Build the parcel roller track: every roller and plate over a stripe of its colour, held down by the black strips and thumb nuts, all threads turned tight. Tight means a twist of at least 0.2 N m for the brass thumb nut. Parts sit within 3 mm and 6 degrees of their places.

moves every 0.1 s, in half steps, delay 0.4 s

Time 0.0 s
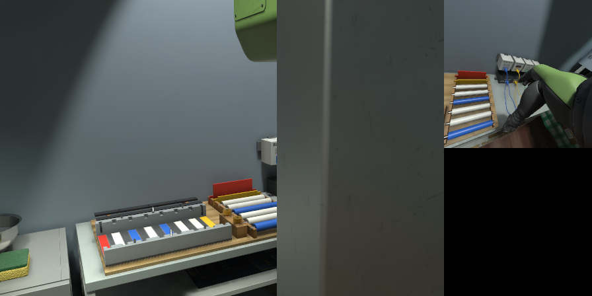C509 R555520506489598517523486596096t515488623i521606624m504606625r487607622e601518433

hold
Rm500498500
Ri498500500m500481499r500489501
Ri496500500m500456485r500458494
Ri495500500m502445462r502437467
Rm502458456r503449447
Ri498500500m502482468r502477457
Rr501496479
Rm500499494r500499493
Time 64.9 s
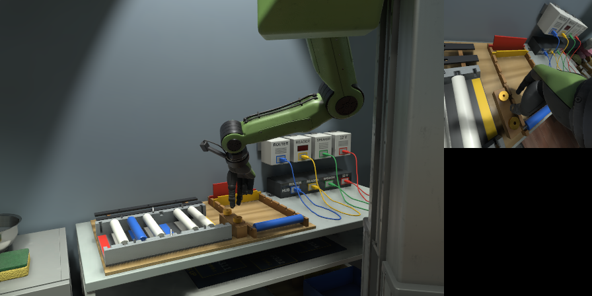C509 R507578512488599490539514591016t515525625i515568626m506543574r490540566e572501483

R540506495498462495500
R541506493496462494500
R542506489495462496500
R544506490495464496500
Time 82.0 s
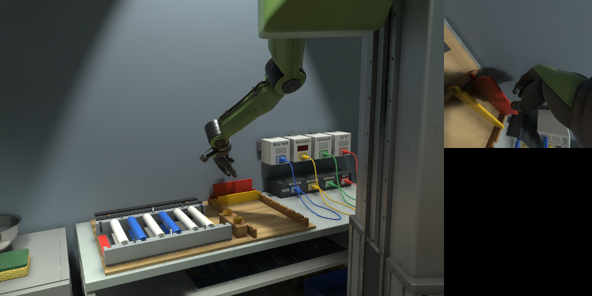C509 R505571573551582527458496591017t515531625i524563625m506563626r490540566e541487507

R501518498
R501508498498500499500
hold
hold
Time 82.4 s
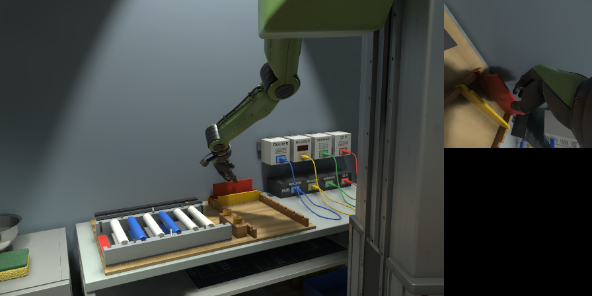C509 R505578574553582523459501591017t515531625i524563625m506563626r490540566e536491504

R500500500t500506500i500497501m500495500
R499502502m500494500
Rt500507500i500495500m500494500
Rt500506499i500493499m500494499
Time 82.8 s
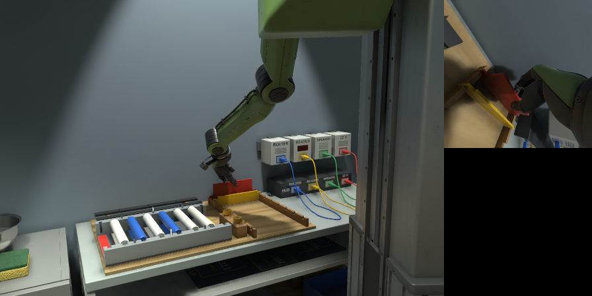C509 R505580573553582521459504591017t515531625i524563625m506563626r490540566e533492503

Rt500506500i500493500m500494500
Rt500501500i500495500m500499500
Rt500503499i500499500m500499499
Rt501509496i499498498m500497497r500500499
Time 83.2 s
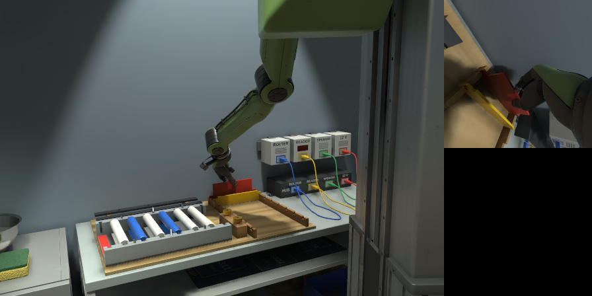C509 R505580574553582521459504591006t515537625i524559626m506557626r490540566e533492503

R500494500t501514495i499496498m500494497r500500497
R501486498504500501500t501514495i498494497
R503470499508500503500m499493497r500500497
R503458499509498503500r500500497
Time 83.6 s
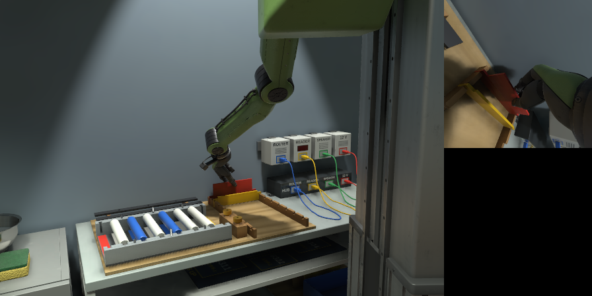C509 R505580574553582521459504591003t515538625i524555626m506555626r490540566e533492503

R495450490510494501500
R488450479509488499500r500500497
R478460467502480494500
R469474455497474490500m500494497r500501497
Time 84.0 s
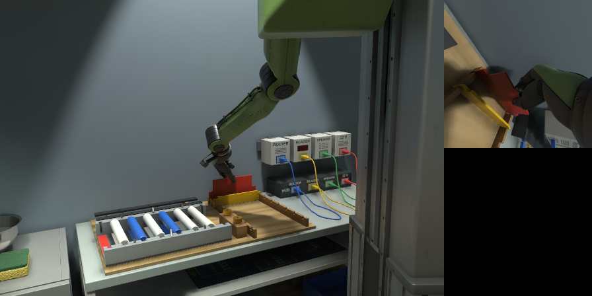C509 R505576574552582524458500591000t515540624i523555625m506555625r490540562e537490505

R461484448494468487500
R457490447492466487500
R454492444491464488500r500501498
R453494441491464488500
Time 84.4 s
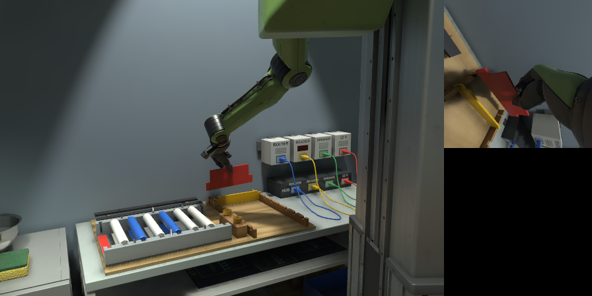C509 R502566569550580533448497585000t515540624i523555625m506555625r490540559e545483509

R452496439491464490500
R450496436490464492500
R447496433491462495500
R444496431491462497500
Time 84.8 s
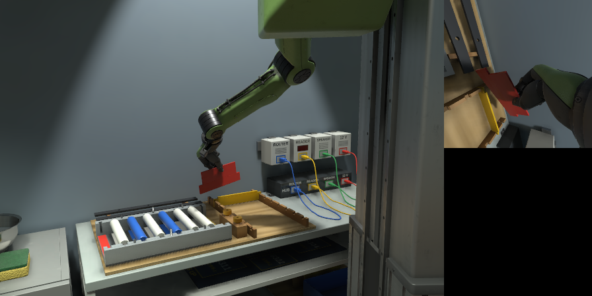C509 R492563557548577542427508568000t515540624i523555625m507555625r490542557e547481510

R442496429492462497500
R439498426494462500500
R436500422493464502500
R432500421494464504500
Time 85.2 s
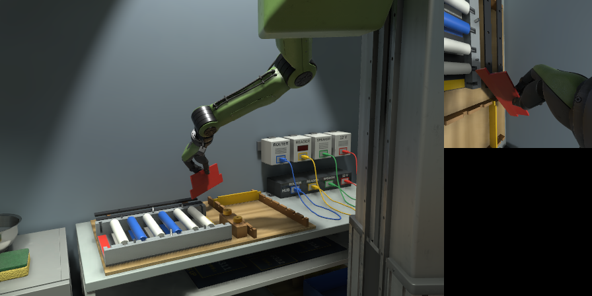C509 R481562543539578549412516544000t515540624i523555625m507555625r490542556e548483508

R429500420494464506500
R429500420495466509500
R429502420497468509500
R429504420497470508500
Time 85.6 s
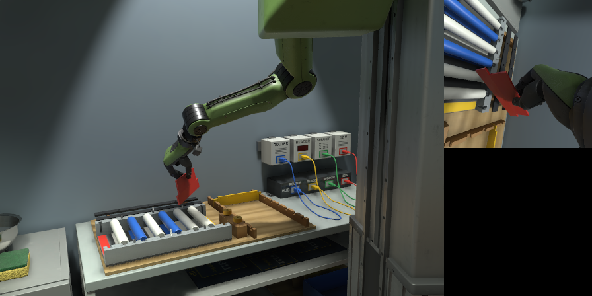C509 R466562527524580554403518517000t515540624i523555625m507555625r490542556e547490503

R429506420499472508500
R427508419499472508500
R428510422500474506500
R428512422500476506500
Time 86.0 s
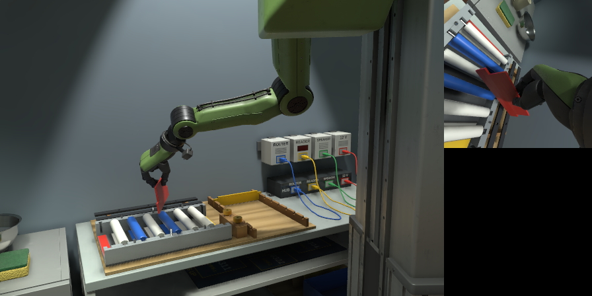C509 R450562510505583556401512492000t515540624i523555625m507555625r490542556e543500493

R431516425502476505500
R439516432504478501500
R457514449502486501500
R471512467500492500500
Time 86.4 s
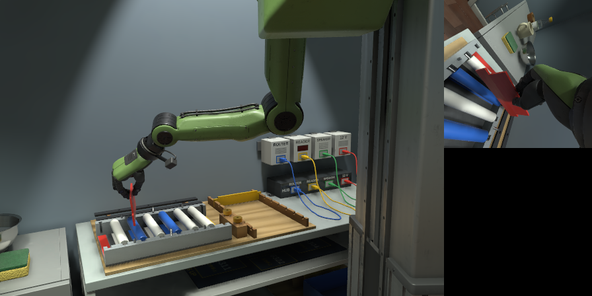C509 R433564493490583555404507472000t515540624i523555625m507555625r490542556e534510478

R487506483500496500500
hold
hold
hold
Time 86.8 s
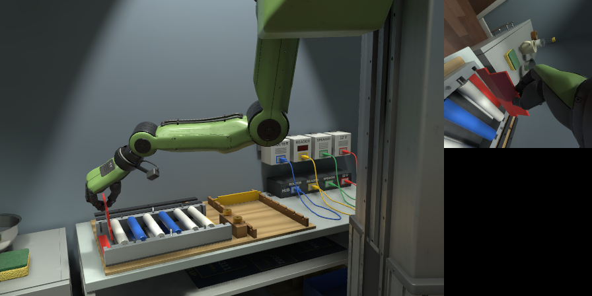C509 R421567480481582555409506459000t515540624i523555625m507555625r490542556e524515465

hold
hold
hold
R500502500501500498500
R498504499501498496500
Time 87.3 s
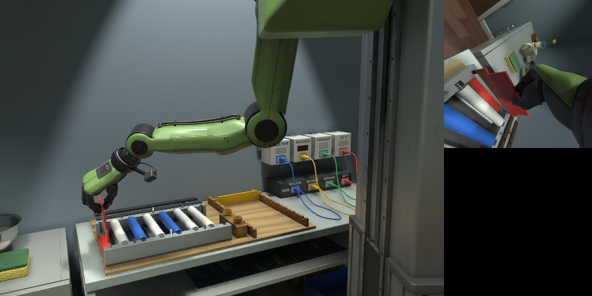C509 R420567479481582554409506458000t515540624i523555625m507555625r490542556e522515463

R492506497503496492500
R491508497503496491500
R492512497503496492500
R494514498502496494500
R498514499
R500510500
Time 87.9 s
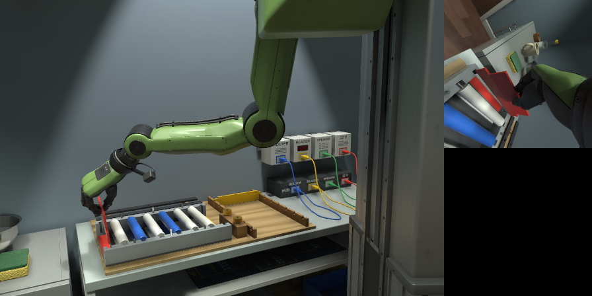C509 R419568479482581555410510457000t515540624i523555625m507555625r490542556e520515463

R503510499499500502500
R501506498
hold
hold
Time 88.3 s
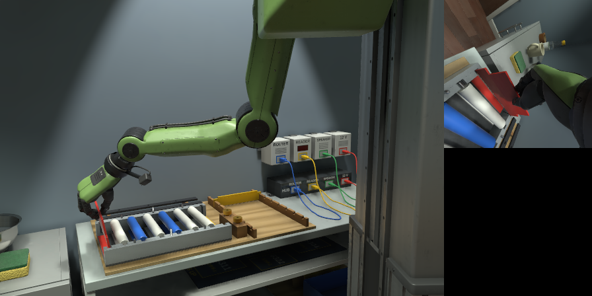C509 R418571479485581556412514456000t515540624i523555625m507555625r490542556e517515461

hold
hold
hold
R502502501
R503506503
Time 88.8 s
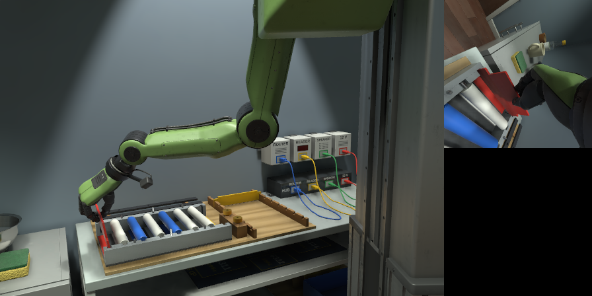C509 R418573479484581556411513455000t515540624i523555625m507555625r490542556e517515461

R507514505
R507518505
R506516502
R504512501
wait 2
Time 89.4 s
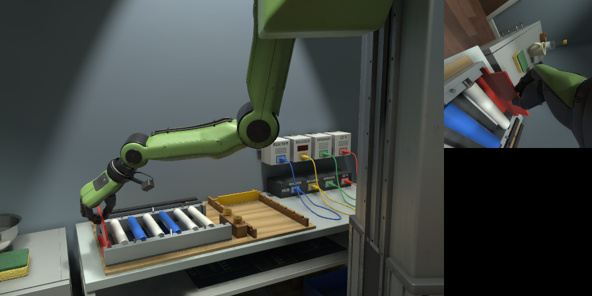C509 R419575479484581556411513455000t515540624i523556625m507554625r490542556e518515461

hold
R500502500499500502500t500506498i500497499m500497499
R500506500t499500500i500499500m500499500
Rt500498500i500502500m500502500
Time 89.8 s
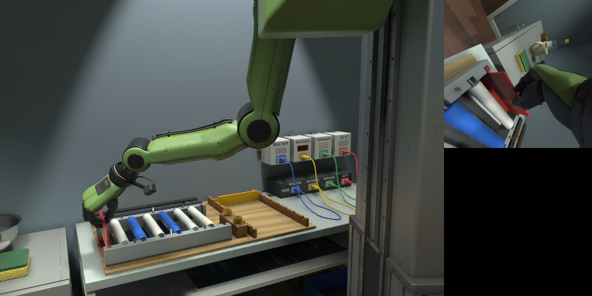C509 R420577480484581556411513455001t516539624i523556625m507554625r490542556e518515461

Rt500498500i500503500m500503500
Rt500497500i500504500m500504500
Rt500495500i500505500m500505500r500499502
R500494500501500498500i500502500r500499505
R500486500i500501500r500499505
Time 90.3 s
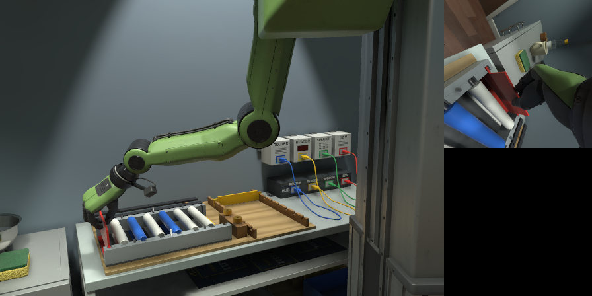C509 R419578480483581556411512455003t515537625i524556625m507555625r490542556e518515461

R500470500501500496500r500499506
R505460504502502494500r500499505
R517462519499510497500r500499504
R535472533495518502500
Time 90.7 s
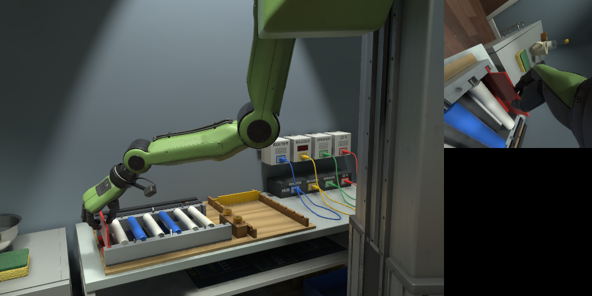C509 R420577480484581556411513455013t515533625i524561625m507560625r490541558e518515461

R553486548491524507500r500500501
R565498561490528511500
R572506566487528512500
R572508566487528512500r500500501
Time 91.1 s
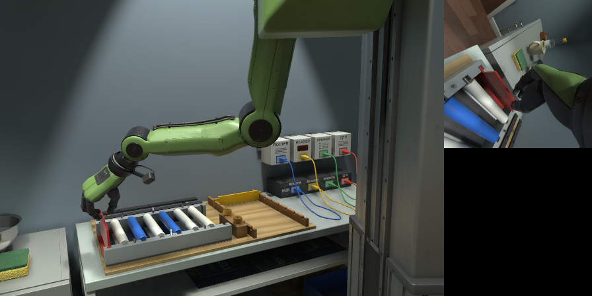C509 R421570481487581557410515458014t515532625i524561625m507561625r490540565e520515464

R572508568486526510500
R572508568486524510500
R574508568485524507500
R574508568485524505500
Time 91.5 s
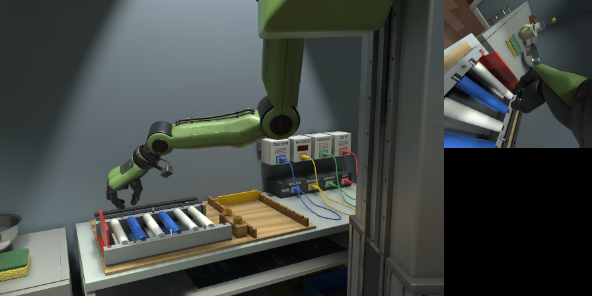C509 R435569493492585552403506476014t515532625i524561625m507561625r490540565e533511475

R571508569486522504500
R569508569484524503500
R568508566482526502500
R570510567482526502500
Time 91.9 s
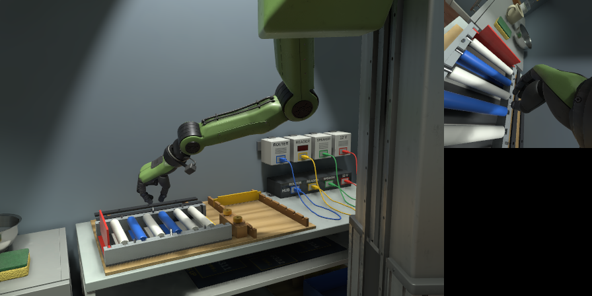C509 R451571507495590543400497494014t515532625i524561625m507561625r490540566e546501490

R567508568482528502500
R566508566482530504500
R564508565482532504500
R561508562482534504500
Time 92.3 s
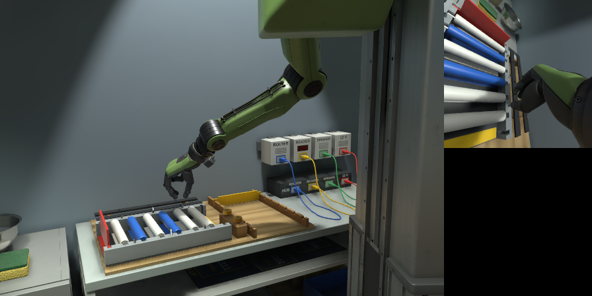C509 R467573522499595532401495513014t515532625i524561625m507561625r490540566e553488502

R556506558483534505500
R553506555485534505500
R550506551485534507500
R547506548487536508500
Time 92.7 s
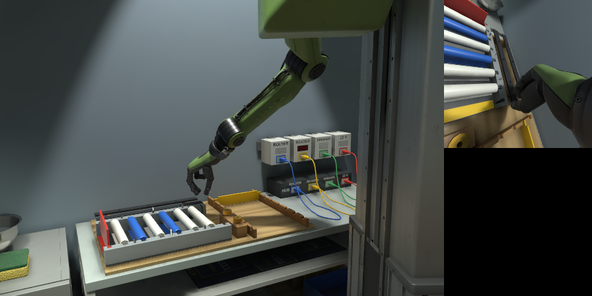C509 R482575536503598518406496535014t515532625i524561625m507561625r490540566e556478510

R544506545487536508500
R540506542488536511500
R539506541490536511500
R537506539490534509500
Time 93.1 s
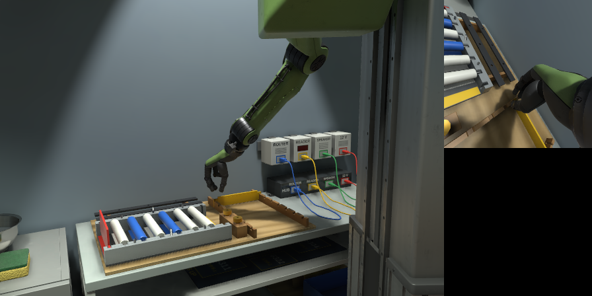C509 R494577548501600505419498558014t515532625i524561625m507561625r490540566e556473512

R534506535492532510500
R529504531492530510500
R522504522495522507500
R514502514499514504500
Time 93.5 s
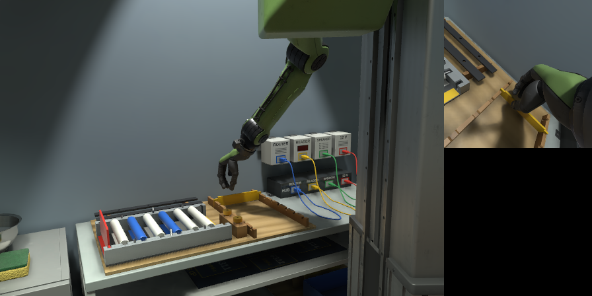C509 R503578557494600496438499578014t515532625i524561625m507561625r490540566e557473512

R506500506499508502500
hold
hold
hold
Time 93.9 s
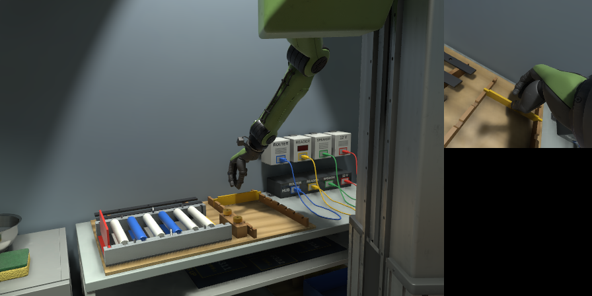C509 R509579564485599492456500590014t515532625i524561625m507561625r490540566e557475511

hold
R500508500t500498500i500502500m500502500
R500518500502500501500
R500530500504500501500
R500536500504498501500
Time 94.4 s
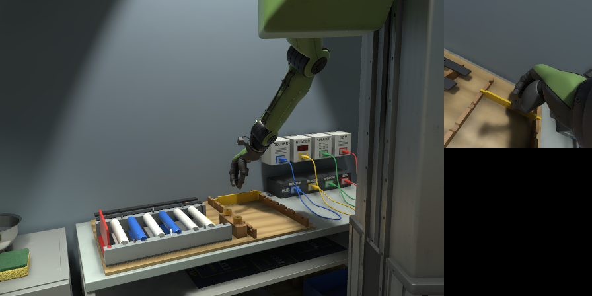C509 R510579565484598492459500591014t515532625i524561625m507561625r490540566e557475511

R501530498
R499518497502500501500
hold
hold
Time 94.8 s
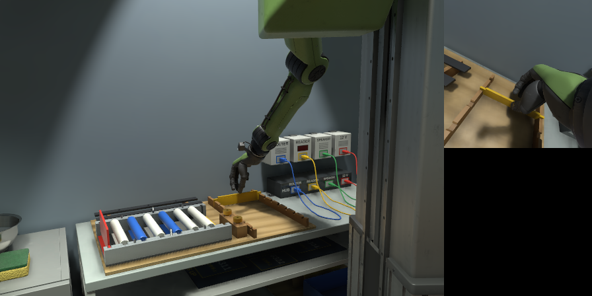C509 R510584565483598494459498591018t515530625i524563625m507563625r490540566e556480508

hold
hold
R500500500
Rt500506500i500495500m500495500
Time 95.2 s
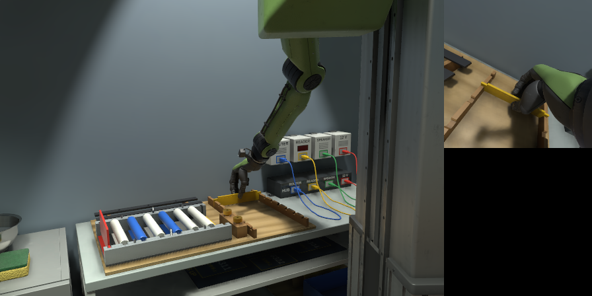C509 R510587565483598495458497591018t515530625i524563625m507563625r490540566e553486505

R502502501
R501504503t500506500i500495500m500495500
Rt500506500i500495500m500495500
R500500500t500505500i500495500m500495500
Ri500495500m500495500
Rt500503499i500498500m500499500
Rt500509497i499497498m499498498r500500499
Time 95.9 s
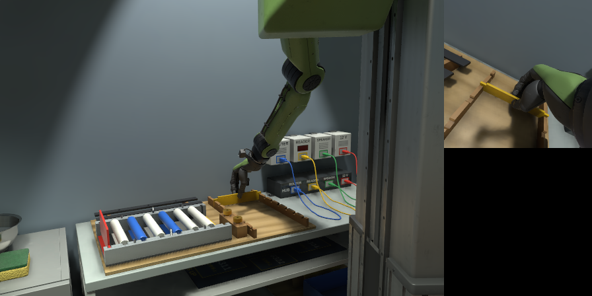C509 R510588565483598496459497591008t515536625i524558625m507558625r490540566e552486504

R500498500t501514495i499496497m499496497r500500497
R500492500t501516494i498494497m499494496
R499478502498502499500m500494497r500500497
R501462504t501514495r500500497
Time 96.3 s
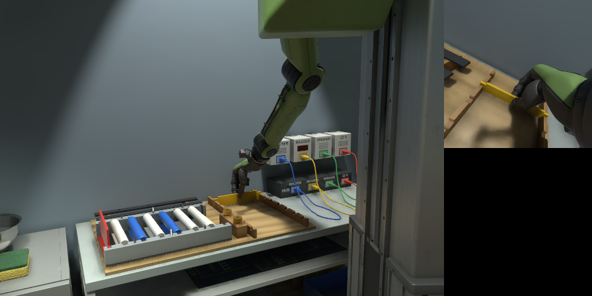C509 R510588565483598496459497591002t515537625i524555626m507555626r490540566e552486504

R497450501497500497500i499493498r500500497
R494444494496498492500r500500497
R486448480497500490500
R482462468501506490500r500501497
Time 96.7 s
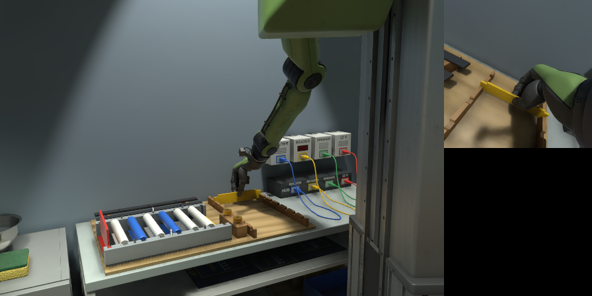C509 R510586565483598495459498591000t515540624i523555625m506555625r490540563e554484506

R480474459505512491500
R482482455508520494500
R482486455509526499500r500501498
R484490456508530503500
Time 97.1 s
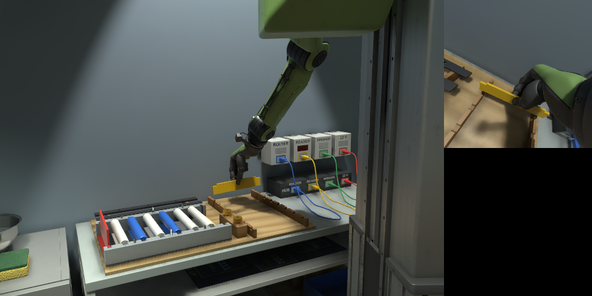C509 R509575564488599493459501591000t515540624i524555626m507555625r490540560e557469514

R487492459507534505500
R489494460506536506500r500502499
R486496461506536508500
R488498462504536508500
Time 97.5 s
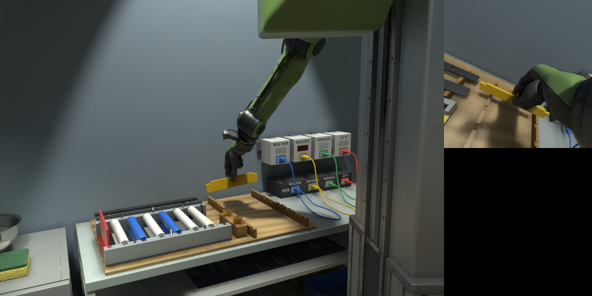C509 R504570554491600501475497597000t515540624i524555626m507555625r490541557e557465516

R487500464503536510500
R487500464503536510500
R487500464502538507500
R488502462502538507500
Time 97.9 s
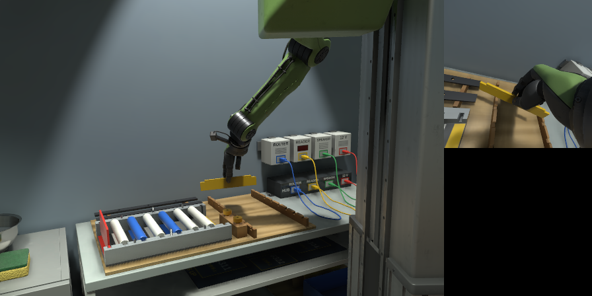C509 R501569547487599508499492600000t515540624i524555626m507555625r490543555e558470513

R488502462500536506500
R486502461500536506500t502513495m499493497
R486504461501538504500
R486506461499538502500
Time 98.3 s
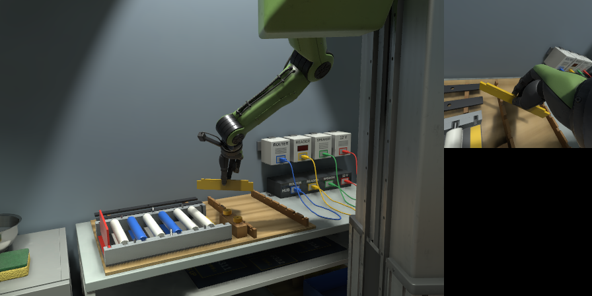C509 R498569539484598514528491596000t515540624i524555626m507555625r490544555e559480507

R486506461499538502500
R485506459498538499500
R483508458499536497500
R484510456497536497500
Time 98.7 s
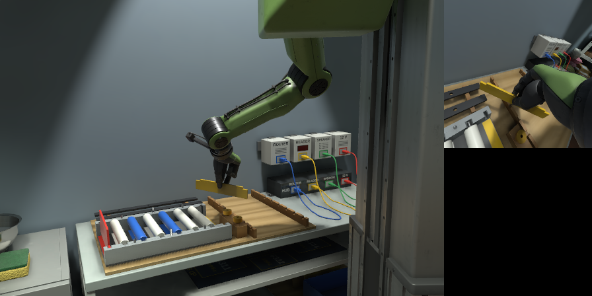C509 R495569531484597519554493584000t515540624i524555626m507555625r490544555e555491499

R484512456498536495500
R483514458498534495500
R485514465498526495500
R490512473498518495500
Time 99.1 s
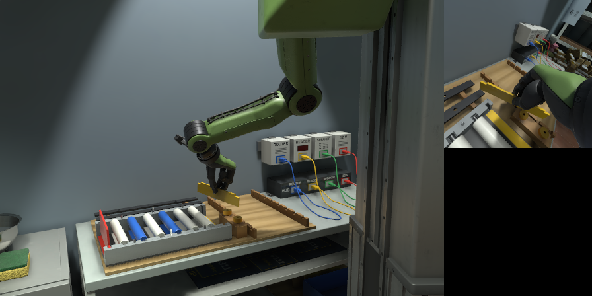C509 R492571522490597521575493565000t515540624i524555625m507555625r490544555e547501491

R495508485497510497500
R498502495
hold
hold
